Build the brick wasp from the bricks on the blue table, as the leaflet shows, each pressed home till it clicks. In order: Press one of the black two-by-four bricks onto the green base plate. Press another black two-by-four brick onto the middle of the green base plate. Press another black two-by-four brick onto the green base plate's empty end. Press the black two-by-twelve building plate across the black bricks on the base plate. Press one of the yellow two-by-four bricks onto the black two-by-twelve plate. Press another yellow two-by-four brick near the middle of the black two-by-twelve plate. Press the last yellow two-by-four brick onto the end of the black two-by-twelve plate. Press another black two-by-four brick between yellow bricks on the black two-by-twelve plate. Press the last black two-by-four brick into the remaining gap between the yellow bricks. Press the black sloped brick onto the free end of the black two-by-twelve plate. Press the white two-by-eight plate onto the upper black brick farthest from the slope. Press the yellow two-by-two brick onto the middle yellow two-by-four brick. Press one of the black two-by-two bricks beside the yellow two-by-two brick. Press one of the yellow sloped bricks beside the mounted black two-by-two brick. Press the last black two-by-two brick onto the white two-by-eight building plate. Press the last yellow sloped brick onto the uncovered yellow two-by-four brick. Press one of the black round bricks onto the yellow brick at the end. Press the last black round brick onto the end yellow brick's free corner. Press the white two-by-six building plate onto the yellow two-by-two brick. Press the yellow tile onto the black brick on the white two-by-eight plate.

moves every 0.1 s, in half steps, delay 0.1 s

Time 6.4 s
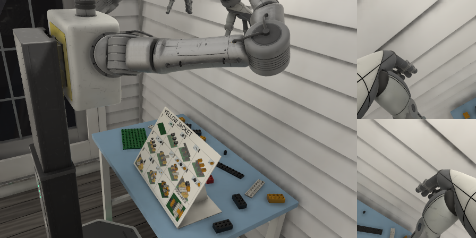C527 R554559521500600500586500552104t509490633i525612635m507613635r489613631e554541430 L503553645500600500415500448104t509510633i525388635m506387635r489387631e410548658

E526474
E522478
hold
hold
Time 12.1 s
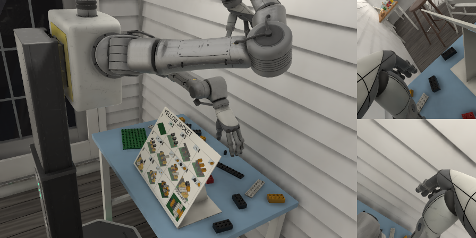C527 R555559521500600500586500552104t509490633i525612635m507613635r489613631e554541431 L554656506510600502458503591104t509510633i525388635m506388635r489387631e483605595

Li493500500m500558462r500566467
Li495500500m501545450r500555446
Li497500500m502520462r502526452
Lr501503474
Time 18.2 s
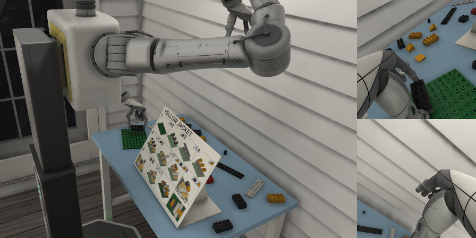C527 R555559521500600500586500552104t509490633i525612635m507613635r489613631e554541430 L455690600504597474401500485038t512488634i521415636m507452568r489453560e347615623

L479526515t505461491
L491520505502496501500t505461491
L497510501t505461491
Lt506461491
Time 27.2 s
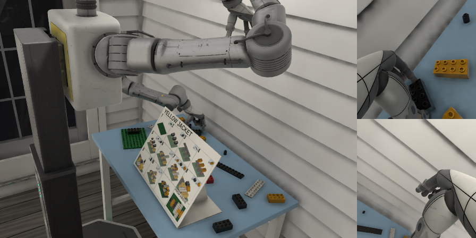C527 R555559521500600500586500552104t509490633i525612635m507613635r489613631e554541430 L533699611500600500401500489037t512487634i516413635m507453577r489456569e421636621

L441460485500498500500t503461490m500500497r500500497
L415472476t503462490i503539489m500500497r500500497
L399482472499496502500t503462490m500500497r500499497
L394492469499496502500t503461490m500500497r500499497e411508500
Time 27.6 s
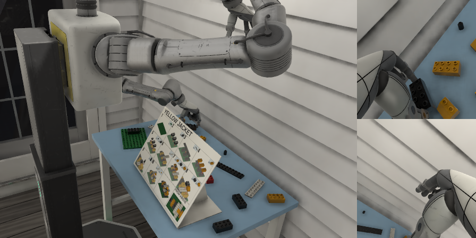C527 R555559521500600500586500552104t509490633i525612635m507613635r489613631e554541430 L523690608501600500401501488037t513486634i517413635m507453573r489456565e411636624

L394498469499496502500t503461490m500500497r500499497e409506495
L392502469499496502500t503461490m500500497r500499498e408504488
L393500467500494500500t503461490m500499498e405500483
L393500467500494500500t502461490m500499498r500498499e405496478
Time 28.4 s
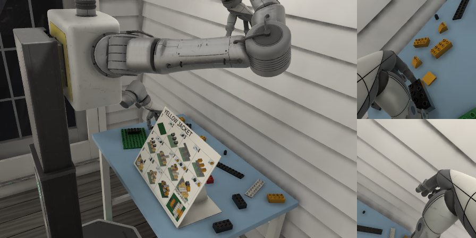C527 R555559521500600500586500552104t509490633i525612635m507613635r489613631e554541430 L480689595500600500402500481038t513486634i515413635m507451568r489453560e371636617

L404504471500496500500t501461490
L416508474t501461490e424474473
L430512480499498502500t501461490
L455520488t501461490
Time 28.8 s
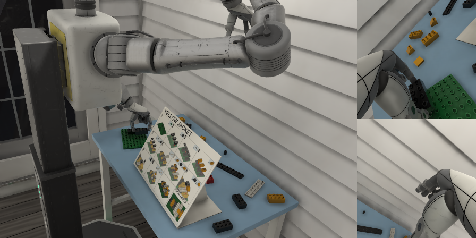C527 R555559521500600500586500552104t509490633i525612635m507613635r489613631e554541430 L461690589501600500402501478038t513486634i515413635m507451568r489453560e352631610

L476526495t501461490
L491522496t500461490
Lt500461490
L498502499t500461490
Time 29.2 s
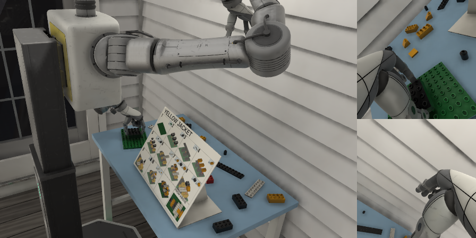C527 R555559521500600500586500552104t509490633i525612635m507613635r489613631e554541430 L454695588500600500403500478038t513486634i515413635m507451568r489453560e346630606

Lt500461490i506539489
Lt500461490
Lt500461490
Lt500461490
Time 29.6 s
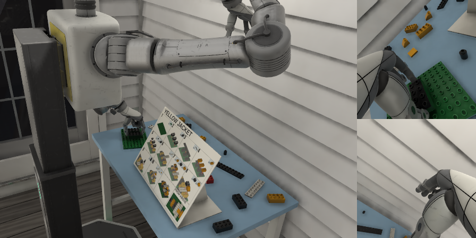C527 R555559521500600500586500552104t509490633i525612635m507613635r489613631e554541430 L454695588500600500403500478038t513486634i516413635m507451568r489453560e346630606

L499502502t499461490
L498504504498500499500t499461490
L498508504t499461490
L499508502498502499500t499461490
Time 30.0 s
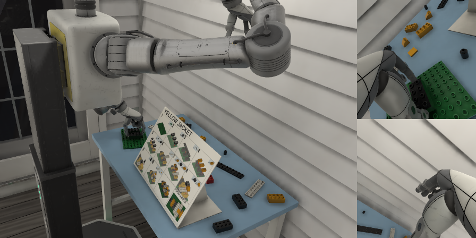C527 R555559521500600500586500552104t509490633i525612635m507613635r489613631e554541430 L454696588500600499403500478038t513486634i516413635m507451568r489453560e346630606

L498506499t499461490
L498504499t499461490
L496504498t499461490
Lt499461490
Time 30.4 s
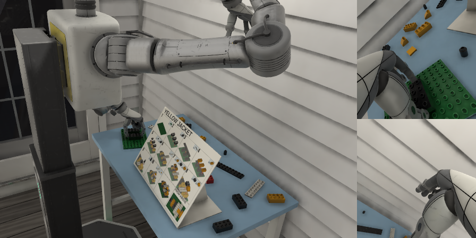C527 R555559521500600500586500552104t509490633i525612635m507613635r489613631e554541430 L454697588500600499402500479038t513486634i516413635m507451568r489453560e346630607

L497500497t499461490
L499502497t499461490
L499504497t499461490
L500510500t499461490
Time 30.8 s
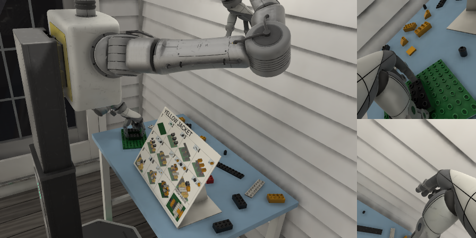C527 R555559521500600500586500552104t509490633i525612635m507613635r489613631e554541430 L454697588500600499402500479038t513486634i516413635m507451568r489453560e346630606

L498522499t499461490
L498534499t499461490
L497534501t503460490i504537490
L496524500t504460490
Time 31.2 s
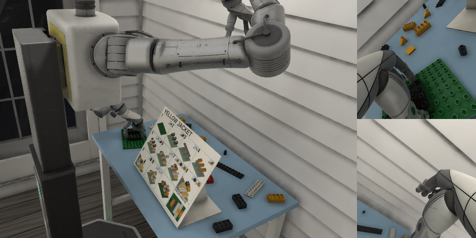C527 R555559521500600500586500552104t509490633i525612635m507613635r489613631e554541431 L455699588501600499402501479039t512488634i516415634m507451568r489453560e347631605

L496512500t504459491
L496502500t503459491
L496502500t503459491
Lt503459490
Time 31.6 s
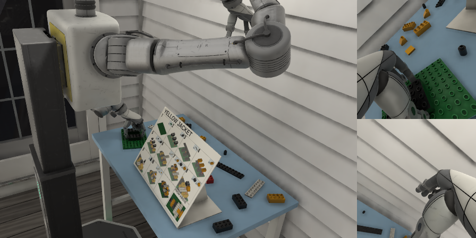C527 R555559521500600500586500552104t509490633i525612635m507613635r489613631e554541431 L455699588500600499402500479038t512488634i515415635m507451568r489453560e347631605

Lt503459490
Lt503459490
Lt502469494i504528494
L496500500t500489499i501510499
L496498500t500501500i499500500
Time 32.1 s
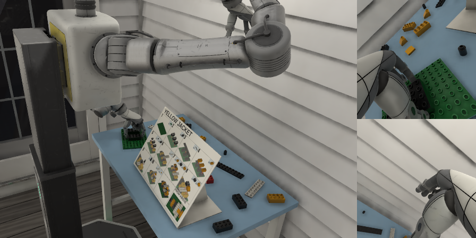C527 R555559521500600500586500552104t509490633i525612635m507613635r489613631e554541430 L455699588501600499402500479039t512488634i515415635m507451568r489453560e346631605

L497496501i499500500
L498492499i500499500
L500474500t500499500
L506456502t500502500i501498500e508486527
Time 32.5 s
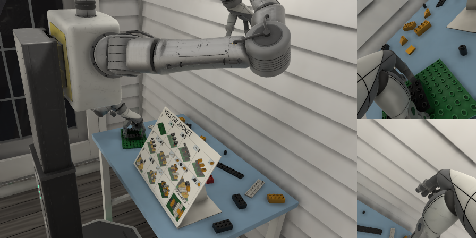C527 R555559521500600500586500552104t509490633i525612635m507613635r489613631e554541430 L454698588500600499402500479042t512491634i515413635m507451568r489453560e346630606

L528448516500504500500t499505500i500493500m500501504r500501503
L552452532500508500500t499507500i501490500m500501506r500503506
L576466546500510500500t499508500i501489500m500500506r500503507
L592478555502512501500i500492500m500500507r500502507
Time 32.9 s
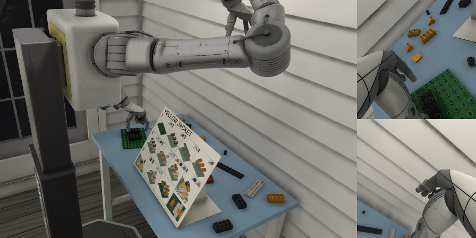C527 R555559521500600500586500552104t509490633i525612635m507613635r489613631e554541430 L460689591500600499402500481049t511495634i516406635m507453571r489455563e352628614

L598488557500514500500m500500506
L598490557500516500500m500501505r500500503
L598494557501516498500
L597494559503516499500r500500501
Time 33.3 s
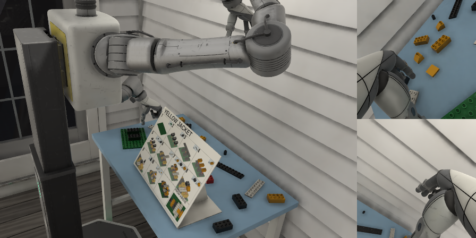C527 R555559521500600500586500552104t509490633i525612635m507613635r489613631e554541430 L479687603499600499400499491058t510500634i516398635m507453579r489457570e370627628

L598494557501514498500e596474550
L598494557501514498500
L594494556501514498500
L588494554501512498500
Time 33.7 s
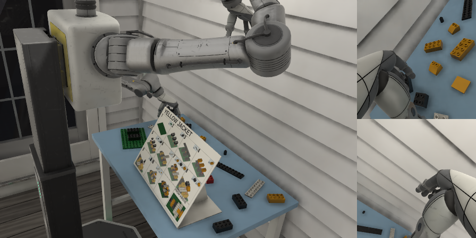C527 R555559521500600500586500552104t509490633i525612635m507613635r489613631e554541430 L500686615500600500400500502058t510500634i516398635m507453580r489457571e390622638

L578496547501510498500
L566500540
L545508527501504498500
L524516514
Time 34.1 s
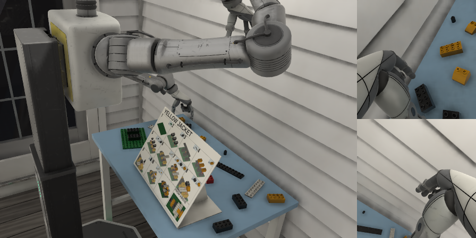C527 R555559521500600500586500552104t509490633i525612635m507613635r489613631e554541430 L517686625500600500400500509058t510500634i516398635m507453580r489457571e406617642

L508514506
L502506501
hold
hold
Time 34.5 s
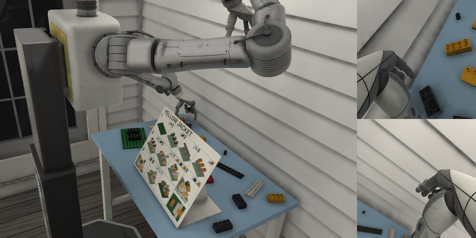C527 R555559521500600500586500552104t509490633i525612635m507613635r489613631e554541430 L520688627500600500401500510058t510500634i516398635m507453580r489457571e410617641

L498516499t501497500i501504500
L498534499t501494500i501507500
L498544499i501507500
L501540498t501494500i500507500
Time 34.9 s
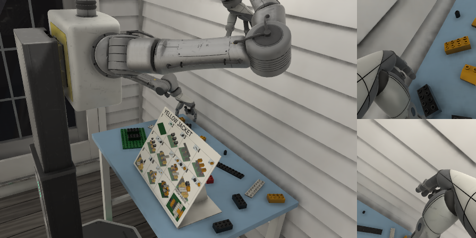C527 R555559521500600500586500552104t509490633i525612635m507613635r489613631e554541430 L520692627500600500401500510053t511497634i516402635m507453580r489457571e411619640

L499534497t501495500i500507500
L498524499t501495500i500507500
L498512499t501495500i500506500
Lt501495500i500505500
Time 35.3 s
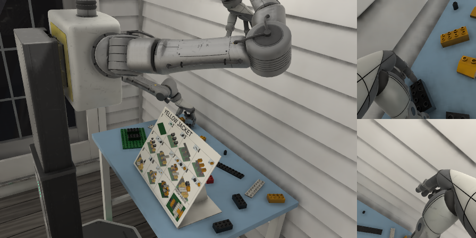C527 R555559521500600500586500552104t509490633i525612635m507613635r489613631e554541430 L521699627500600500400500510042t512491634i517411635m507453580r489457571e412622637

Lt500494500i500506500
Lt501479498i502520497m500500498r500500498
Lt502465494i503534492m500500496r500500497
L498496499t503461492i504538490r500500497
L496480498t503460491i504538489m500500497r500500497
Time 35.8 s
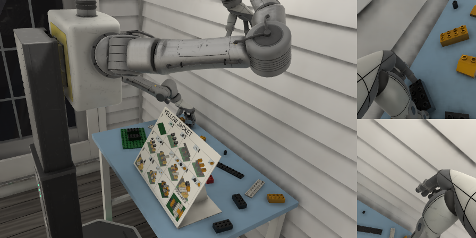C527 R555559521500600500586500552104t509490633i525612635m507613635r489613631e554541430 L521700627500600500400500510038t512488634i516415635m507453577r489456569e412623637

L493460495t503460491m500500497r500500497
L474452479500498500500t503460491m500500497r500500497
L452458459500494500500t503460491i506537490m500500497r500500497
L431472441499492502500t503460491m500500497r500499497
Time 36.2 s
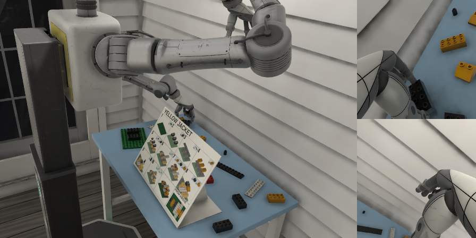C527 R555559521500600500586500552104t509490633i525612635m507613635r489613631e554541430 L517693625500600500400500509038t512488634i514415635m507453573r489456565e409621639

L420484431499490502500t502460491m500500497r500499497
L416494426500488500500t502460490m500500497
L415498424500486500500t502460490m500499498r500499498
L415500424500486500500t502460490m500499498e429530458
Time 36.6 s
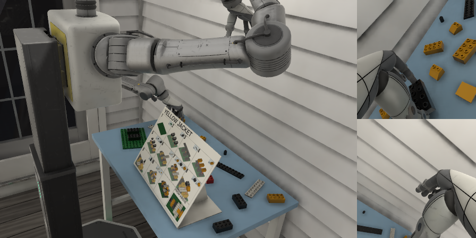C527 R555559521500600500586500552104t509490633i525612635m507613635r489613631e554541430 L502690611500600500400500501037t512488634i515415635m507453569r489455562e394626635

L414500426499488502500t502461491i506538489m500499499r500499499e429528456
L414500426499488502500t502461491i506539489m500499499r500499499e428528449
L415500424500486500500t501461491e429530441
L415500424500486500500t501461491
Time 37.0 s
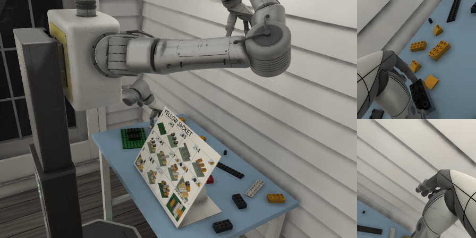C527 R555559521500600500586500552104t509490633i525612635m507613635r489613631e554541430 L485689596500600500400500492038t512487634i518414635m507452568r489454560e378632625

L414502426500488500500t501461491
L417502427499490502500t501461491
L422504431499490502500t501461491
L434508440500492500500t501461491
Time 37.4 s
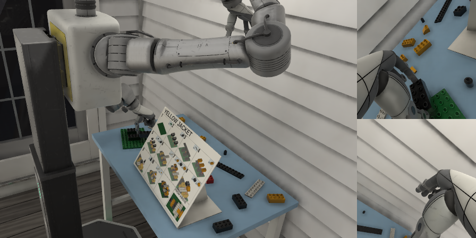C527 R555559521500600500586500552104t509490633i525612635m507613635r489613631e554541430 L468690581500600500401500483038t512487634i518415635m507451568r489454560e362637611

L444512451500494500500t501461491e453502451
L464520468t501461491e471500471
L479526483499498502500t501461491e486500481
L492522494t502461491e496502490
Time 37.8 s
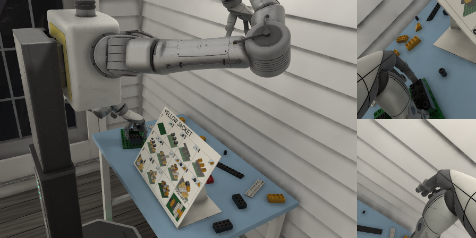C527 R555559521500600500586500552104t509490633i525612635m507613635r489613631e554541430 L458693572500600500402500479038t512487634i518415635m507451568r489454560e352638600

L496510498t502461491e499502497
Lt502461491
Lt502461491
Lt502461491
Lt502461491
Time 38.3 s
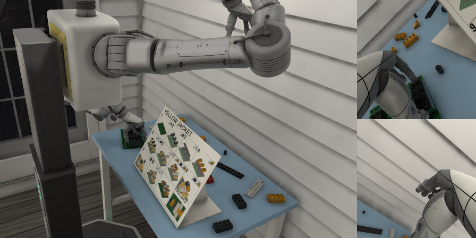C527 R555559521500600500586500552104t509490633i525612635m507613635r489613631e554541430 L457695572500600500402500479038t512487634i518415635m507451568r489454560e351638598

Lt502461491
L498502504501496498500t502461491
L500506506501494498500t502461491
L500508504501494498500t502461491
L500506500t502461491
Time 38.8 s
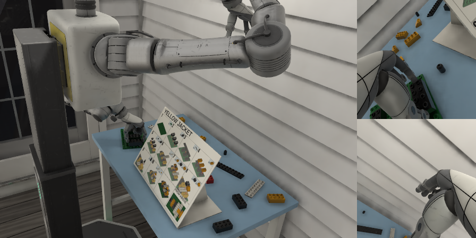C527 R555559521500600500586500552104t509490633i525612635m507613635r489613631e554541430 L458696573500600500403500476038t512487634i518415635m507451568r489454560e351638597

L498506499t502461491
L498506499t502461491
Lt502461491
L496502498t502461491
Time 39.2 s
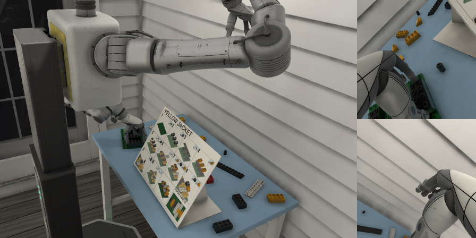C527 R555559521500600500586500552104t509490633i525612635m507613635r489613631e554541430 L458697573501600500403501475038t512487634i518415635m507451568r489454560e350638596

Lt502461491
L499502497t502461491
L499506497t502461491
L498510499t502461491i503538489
L497524501t502461491
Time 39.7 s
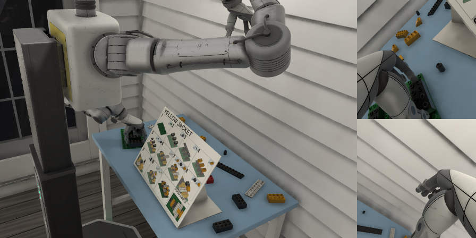C527 R555559521500600500586500552104t509490633i525612635m507613635r489613631e554541430 L458697573501600501403501475038t512487634i517415635m507451568r489454560e350639596

L497536501t503461491
L497534501t503460490
L496526500t504460491
L495512502t503460491
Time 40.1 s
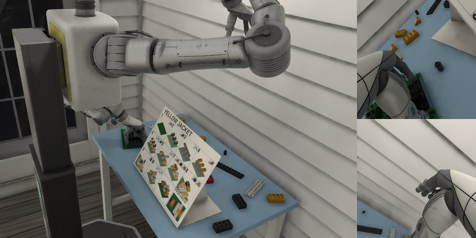C527 R555559521500600500586500552104t509490633i525612635m507613635r489613631e554541431 L458699573501600501403501476039t512489634i516416635m507451568r489454560e351639595

L495504502t503459491
L495502502t503460491
Lt504459491
Lt504460491
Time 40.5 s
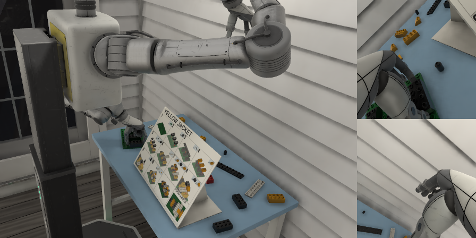C527 R555559521500600500586500552104t509490633i525612635m507613635r489613631e554541431 L458699573501600500403501476039t512489634i516416635m507451568r489454560e350639595

L496504500t504460491
Lt502469495i503528494
L496502500t501489499i501510499
L496498500t500501500i500499500
hold
L497492501t500501500
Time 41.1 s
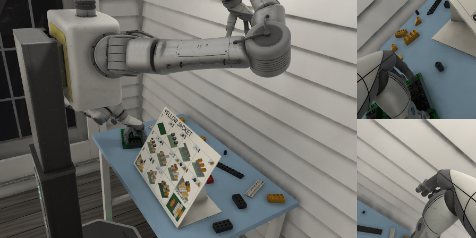C527 R555559521500600500586500552104t509490633i525612635m507613635r489613631e554541430 L458699573501600500403501476041t512490634i516414635m507451568r489454560e350639595

L497478501i500499500e505496515
L498462499t500502500i500498500
L498450499t499505500i500492500m500501504r500501503
L499448497t499507500i500489500m500501506r500502506
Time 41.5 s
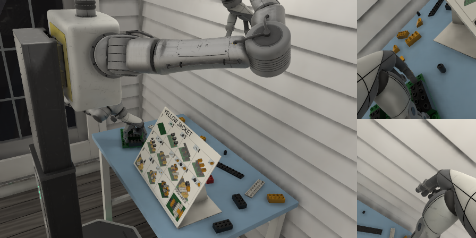C527 R555559521500600500586500552104t509490633i525612635m507613635r489613631e554541431 L457695573501600500403501475043t512492634i516413635m507451568r489454560e350638597

L498466499t499504500i500492500m500500506r500502508
Lt500501500m500500507r500502507
Lt500499500m500500506r500501505
Lm500501505
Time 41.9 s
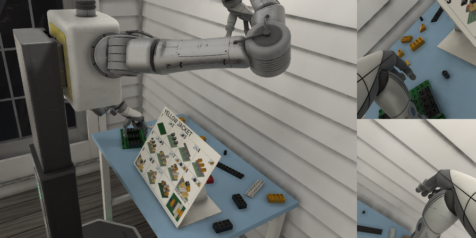C527 R555559521500600500586500552104t509490633i525612635m507613635r489613631e554541431 L457688573501600500403501475053t511497634i516403635m507452575r489456568e350638598

Lt500499500
hold
L500498500r500500501
L500500500
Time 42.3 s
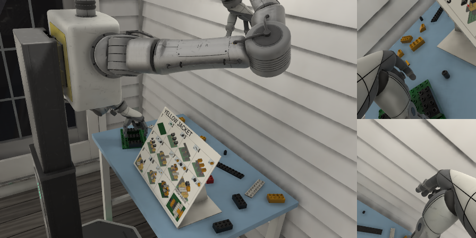C527 R555559521500600500586500552104t509490633i525612635m507613635r489613631e554541430 L457688573501600500403501475052t511496634i516403635m507453580r489457571e350638598

hold
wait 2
R498498499 L501498498
R501498498 L503498497 B499501500
R506498496 L508500497 B497503500
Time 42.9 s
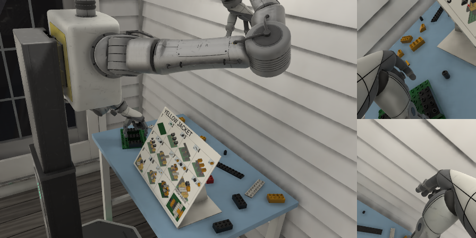C527 R555559521500600500586500552104t509490633i525612635m507613635r489613631e554541430 L458688573501600500403501475052t511496634i516403635m507453580r489457572e351638598

R510498496 L510500496 B495505500
R512498496 L512498496 B494506500
R515498495 L517498496 B493507500
R522498494 L524500495 B491508500
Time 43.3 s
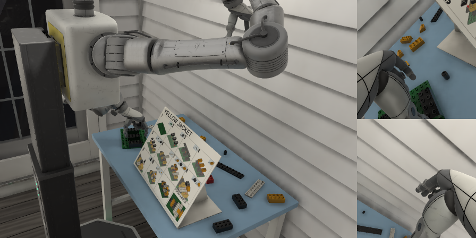C527 R555559521500600500585500552104t509490633i525612635m507613635r489613631e551542430 L458688573501600500403501476052t511496634i516403635m507453580r489457572e351640598

R526498494 L526500494 B490510500
R526498494 L527498492 B489511500
R525498493 L529498492 B489511500
R527498492 L531498493 B488511500
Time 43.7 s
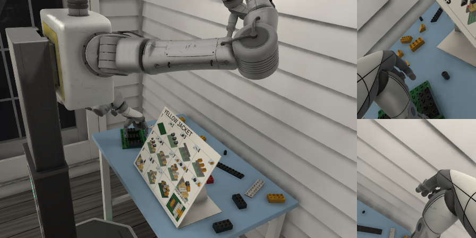C527 R555559521499600500585501552104t509490633i525612635m507613635r489613631e545543429 L458688573500600501403501475052t511496634i516403635m507453580r489457572e351643598

R530498491 L531498493e540514503 B488512500
R532498491 L530500491 B488512500
R529498492 L529500492 B489511500
R526498494 L526500494 B489511500
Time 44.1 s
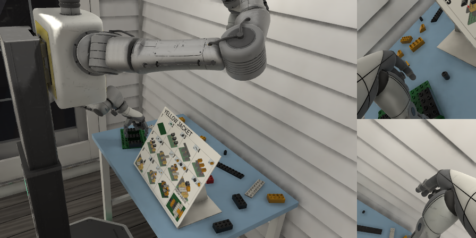C527 R555559521499600500586501552104t509490633i525612635m507613635r489613631e538543428 L458688573501600500403501475052t511496634i516403635m507453580r489457572e352646600

R525498493 L526498494 B490510500
R522500494 L525498493 B491509500
R518498494 L522498494 B492508500
R517500496 L518498494 B493507500
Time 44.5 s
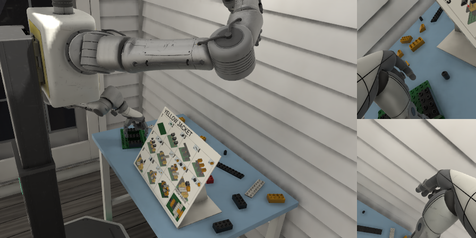C527 R555559521500600500585500552104t509490633i525612635m507613635r489613631e532544429 L458688573501600500403501476052t511496634i516403635m507453580r489457572e353649600

R512498496 L512498496 B494506500
R508498497 L508498497 B496504500
hold
hold
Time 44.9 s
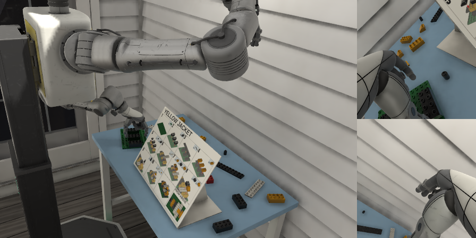C527 R555559521500600500585500552104t509490633i525612635m507613635r489613631e528544429 L458688573500600500403501475052t511496634i516403635m507453580r489457572e353650600

L500500500
hold
hold
hold
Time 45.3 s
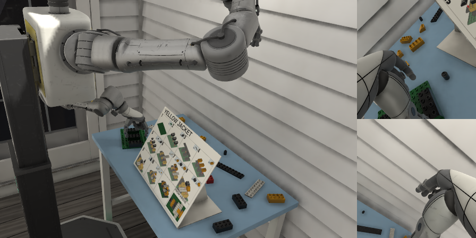C527 R556559521500600500586500552104t509490633i525612635m507613635r489613631e528544429 L458688573500600500403501476052t511496634i516403635m507453580r489457572e353650600

hold
Ri498500500m499486499r500495501
Ri495500500m498458489r499471498
Ri493500500m499441463r499437474
